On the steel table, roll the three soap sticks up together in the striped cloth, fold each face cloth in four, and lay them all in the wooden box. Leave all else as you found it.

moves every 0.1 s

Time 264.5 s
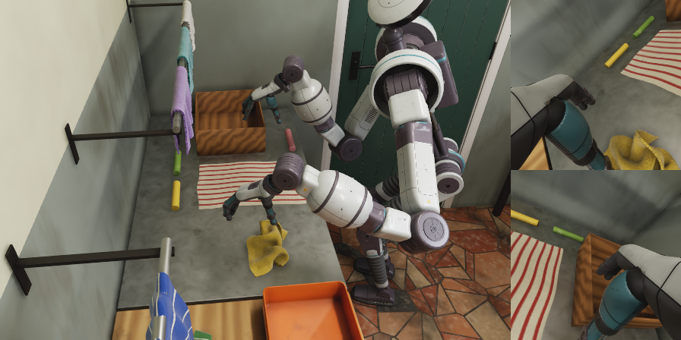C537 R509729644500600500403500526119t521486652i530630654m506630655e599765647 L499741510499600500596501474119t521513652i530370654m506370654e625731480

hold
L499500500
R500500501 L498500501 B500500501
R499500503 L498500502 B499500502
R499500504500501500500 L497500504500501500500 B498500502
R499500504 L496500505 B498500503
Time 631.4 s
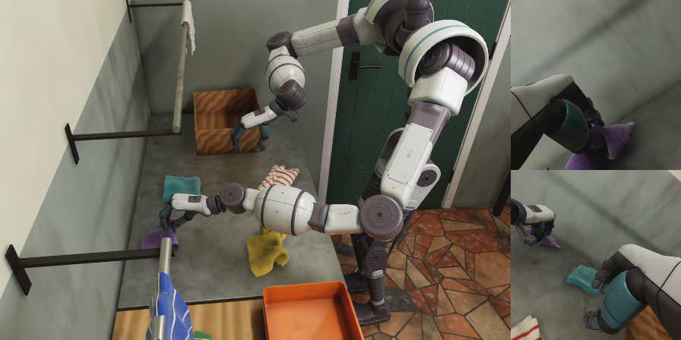C537 R496723582479598498403479490044t521526653i530590655m506590655e531677702 L431750516442582499582558501002t515456653i530434655m505433658e590708472

L515510500
L515511500
L514511500
L513510501
L513510500
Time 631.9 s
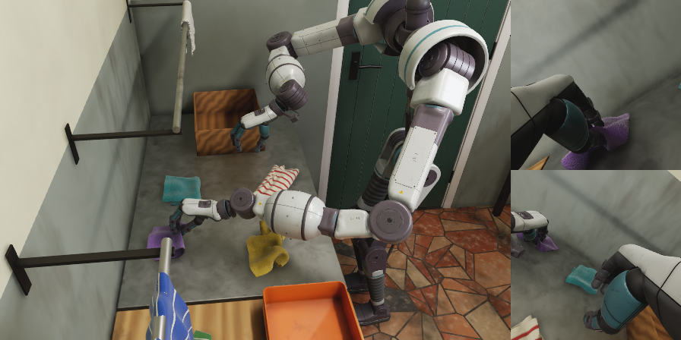C537 R496723582479598498403479490044t521526653i530590655m506590655e531677702 L439756516442582499582558501002t515456653i530434655m505433658e597712471

L513510500
L512510501
L512510501
L512511500
L511510500
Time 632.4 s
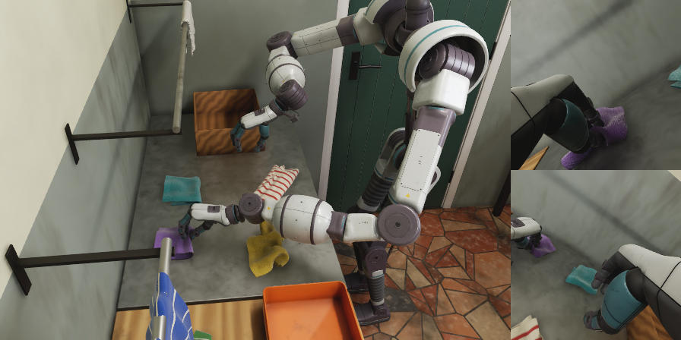C537 R496723582479598498403479490044t521526653i530590655m506590655e531677702 L445761516442582499582558501002t515456653i530434655m505433658e603715472

L510508500
L508506501
L505505501e504500498
L503503500e501498498
Le500499499
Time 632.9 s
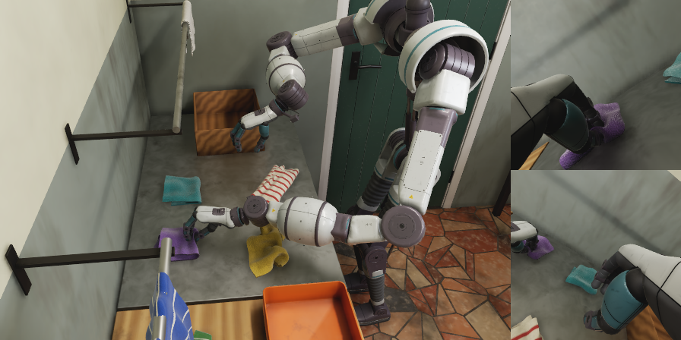C537 R496723582479598498403479490044t521526653i530590655m506590655e531677702 L448764516442582499582558501002t515456653i530434655m505433658e606717471

hold
hold
hold
hold
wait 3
Lt508478493i499513495m501510494
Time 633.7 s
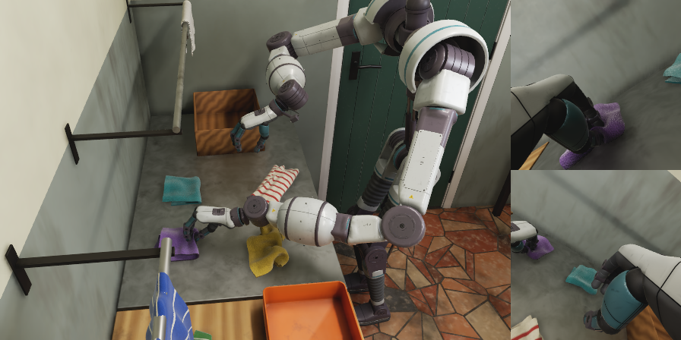C537 R496723582479598498403479490044t521526653i530590655m506590655e531677702 L448764516442582499582558501002t515456653i530434655m505432658e606716471

L501500500t507496498i500496499m500496497
L503500500t506514500i500480500m500484497
L504500500t506520500i500481500m500480498
L504499500t503521500i500479499m500482499
L504498500t501510500i500490500
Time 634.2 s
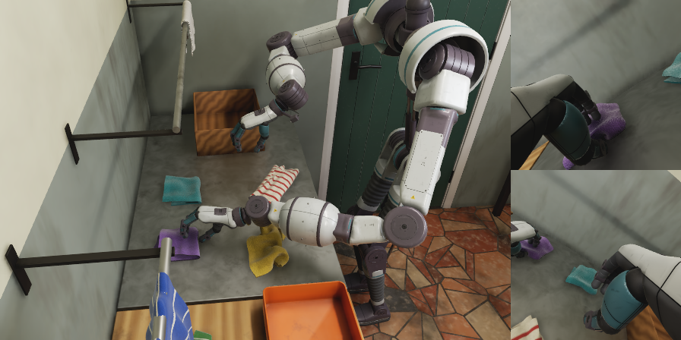C537 R496723582479598498403479490044t521526653i530590655m506590655e531677702 L450763516442582499582558501045t522475653i530410654m506410654e608717471

L504499500t500502500
L505499500
L505499500i500501500
L505499500
L506499500500500499500
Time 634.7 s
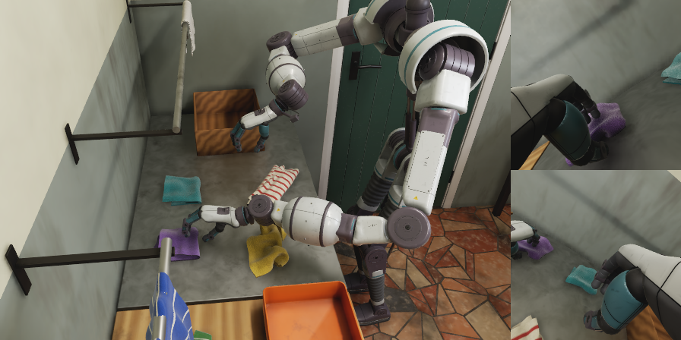C537 R496723582479598498403479490044t521526653i530590655m506590655e531677702 L453763516442582499582558501047t522475653i530409655m505408654e610716470

L506498501
L506497501500500499500
L507497501500500498500
L506496500500500498500
L506494500500500498500
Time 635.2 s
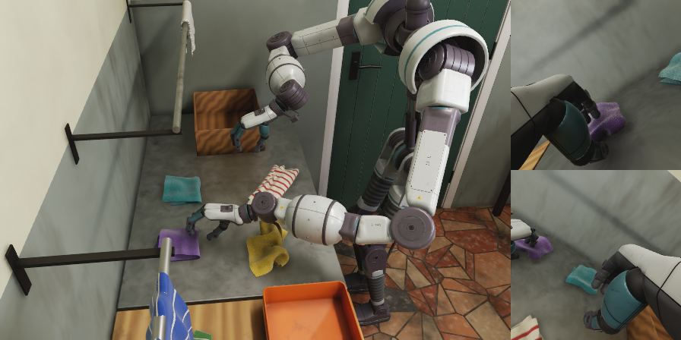C537 R496723582479598498403479490044t521526653i530590655m506590655e531677702 L456761516445583499583555501047t521475653i530409655m505408654e611714467

L506490500500500496500
L505484500500500495500
L505478500500500494500
L505476500500500492500
L505478500500500492500e488472481
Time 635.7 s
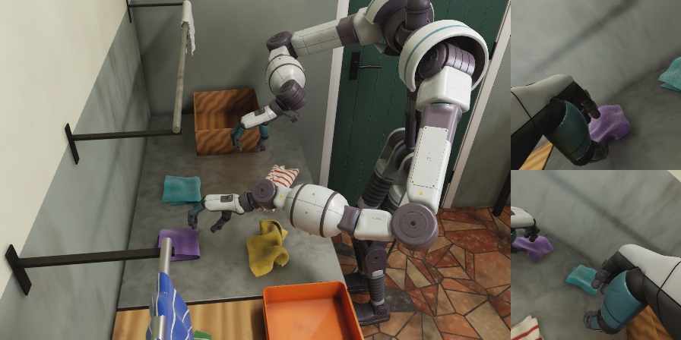C537 R496723582479598498403479490044t521526653i530590655m506590655e531677702 L460751516454589499589546501047t521475653i530409655m505408654e608705459

L503482500501500494500
L502490500
L501496500500501498500
hold
L499499500500500500500
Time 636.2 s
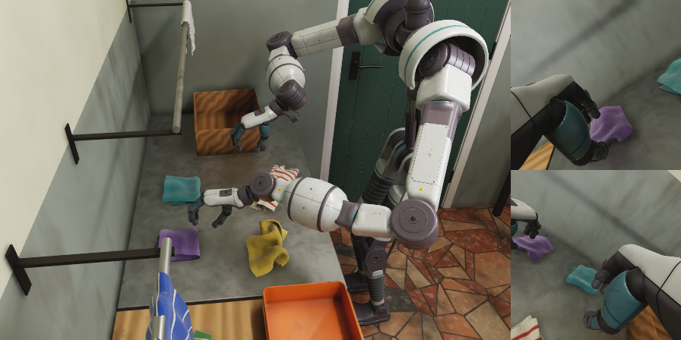C537 R496723582479598498403479490044t521526653i530590655m506590655e531677702 L461748516458591499591542501047t521475653i530409655m505408654e606699455

hold
hold
L506496495500498498500
L514493489501496496500
L521490483501494494500
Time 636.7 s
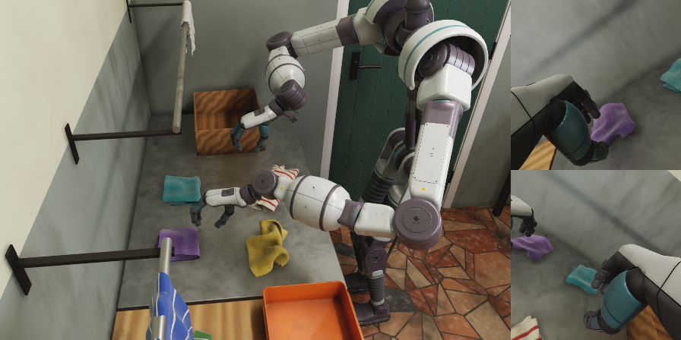C537 R496723582479598498403479490044t521526653i530590655m506590655e531677702 L464746513461592498592539505047t521475653i530409655m505408654e607697453

L526490479501492492500
L529489477501491490500
L530490477501491490500
L530491477501491490500
L529492478501491491500e511478485
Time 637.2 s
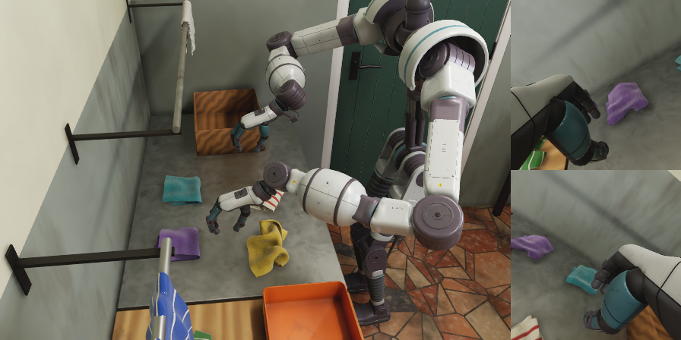C537 R496723582479598498403479490044t521526653i530590655m506590655e531677702 L480741501477597495595523521047t521475653i530409655m505408654e615688445

L526495481501491492500
L523499484502492493500
L521504486502493493500
L520507486502493494500
L520511487502493494500
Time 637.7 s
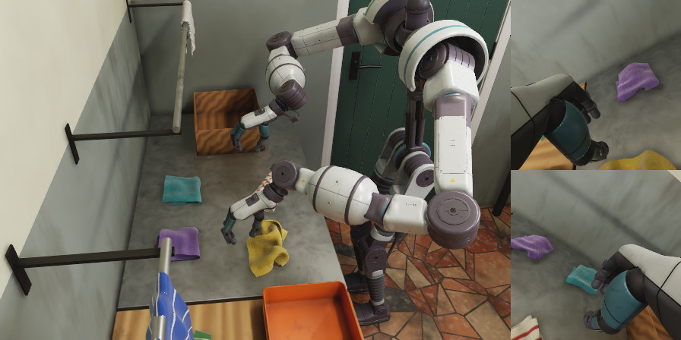C537 R496723582479598498403479490044t521526653i530590655m506590655e531677702 L493743493489599497593512535047t521475653i530409655m505408654e620680440

L520513488502493494500
L519514488501493495500
L518515490501494495500
L516515491502494496500
L513513492502495497500
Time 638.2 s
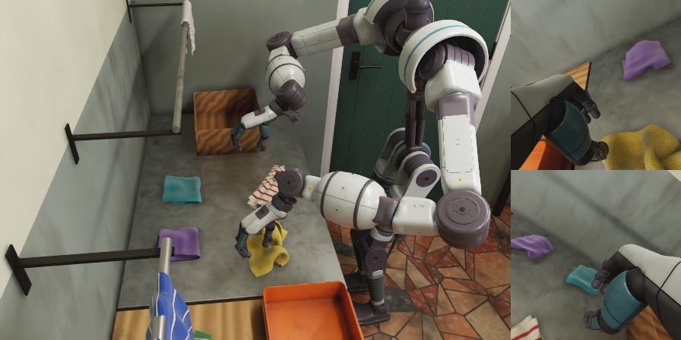C537 R496723582479598498403479490044t521526653i530590655m506590655e531677702 L502750487497600499589503546047t521475653i530409655m505408654e625678439

L510512494501496497500
L507509496
L503505498500499499500
L501502499
hold
hold
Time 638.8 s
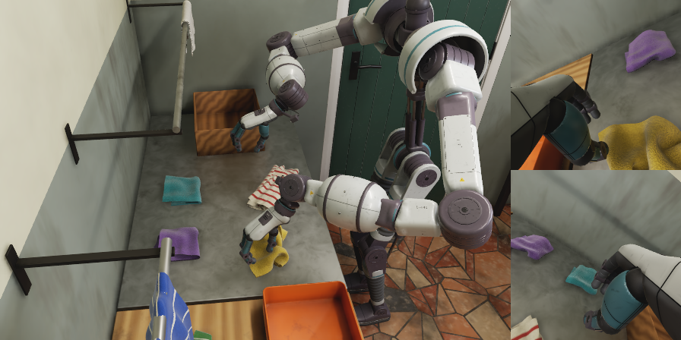C537 R496723582479598498403479490044t521526653i530590655m506590655e531677702 L505754486500600500588500548047t521475653i530409655m505408654e627678438

L500504500
L500508500
L499513500
L498515500
L499516500
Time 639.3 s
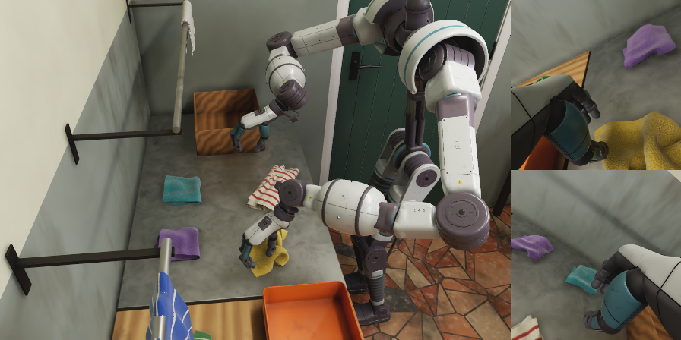C537 R496723582479598498403479490044t521526653i530590655m506590655e531677702 L505759486500600500588500548047t521475653i530409655m505408654e626681440

L499517500e498505503
L499517499
L498515499
L500513500
L499508500
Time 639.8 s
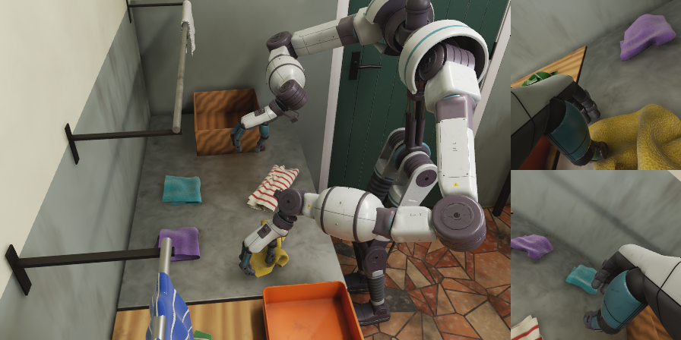C537 R496723582479598498403479490044t521526653i530590655m506590655e531677702 L504767486500600500588500548047t521475653i530409655m505408654e626684441

L499504500
hold
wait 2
Lt500499500i500503499m500502500
Lt500496500i500506500m500504500
Li500505500m500504500
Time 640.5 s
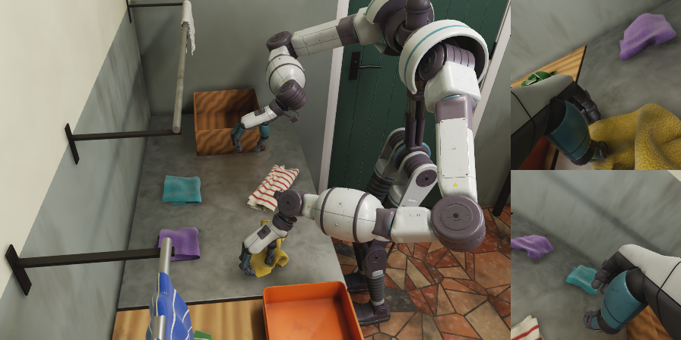C537 R496723582479598498403479490044t521526653i530590655m506590655e531677702 L504768486500600500588500548041t521473653i530413655m506411654e626685442

Lt500496500i500504500m500504500
Lt500496500i500505500m500504500
Li500505500m500504500
Lt500496500i500505500m500504500
Lt500496500i500505500m500504500
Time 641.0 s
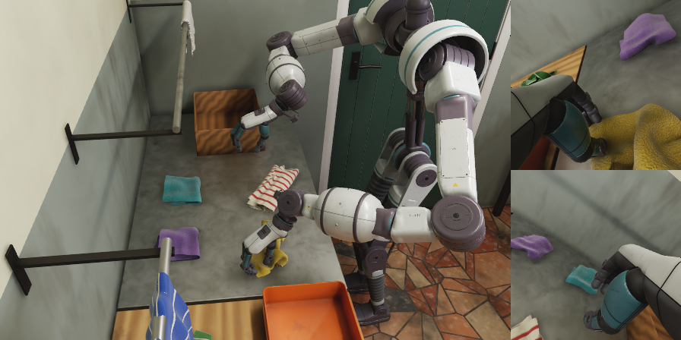C537 R496723582479598498403479490044t521526653i530590655m506590655e531677702 L504768486500600500588500548029t521468653i530420655m506417654e626685442

Lt500496500i500505500m500504500
Lt500496500i500505500m500504500
Lt500496500i500505500m500504500
Lt500496500i500505500m500504500
Lt500496500i500505500m500504500
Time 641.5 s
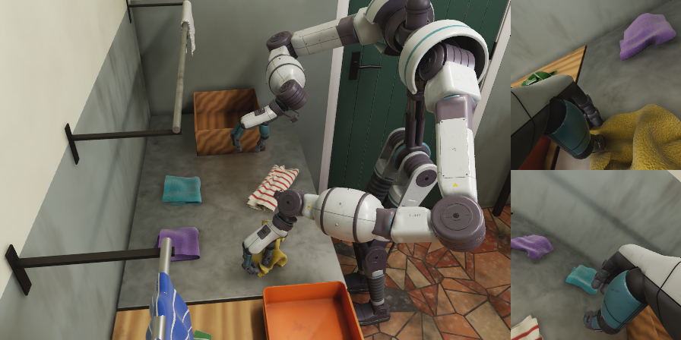C537 R496723582479598498403479490044t521526653i530590655m506590655e531677702 L504768486500600500588500548017t522463653i530428655m506424654e626685442

Lt500495500i500506500m500504500
Lt500495500i500506500m500505500
Lt500495500i500506500m500505500
Lt500495500i500507499m500505500
Lt500494500i500506499m500505500
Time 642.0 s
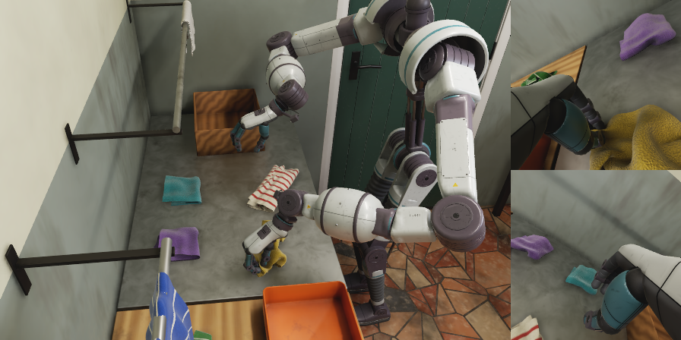C537 R496723582479598498403479490044t521526653i530590655m506590655e531677702 L504768486500600500588500548005t522458654i530435655m506431655e626685442

Lt500493499m500505500
Lt500497499i500503499m500505500
Lm500506500
Lt500494499i500504499m500503500
Lt501484496i499509497m501502498
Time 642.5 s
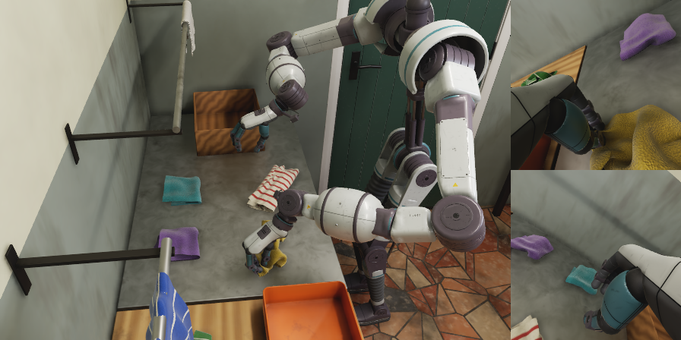C537 R496723582479598498403479490044t521526653i530590655m506590655e531677702 L504768486500600500588500548003t522459655i530437655m505436655e626685442

Lt502475492i499514494m501505496
Lt502470489i499519492m501508495
hold
hold
hold
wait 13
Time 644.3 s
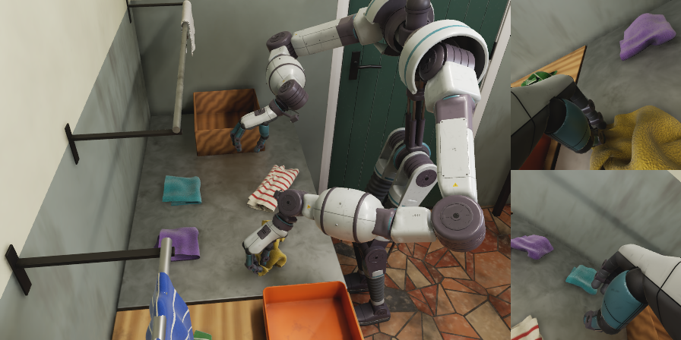C537 R496723582479598498403479490044t521526653i530590655m506590655e531677702 L504768486500600500588500548000t523457654i533437655m506437654e626685442

L500495501
L500490501
L500484501
L500481501
L500479501
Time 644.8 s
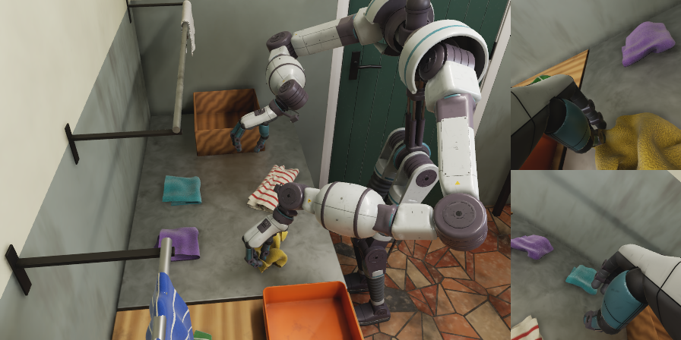C537 R496723582479598498403479490044t521526653i530590655m506590655e531677702 L504761486500600500588500548000t523457654i534437655m506437654e626682440

L500480501
L500484501
L500489501
L500494501
hold
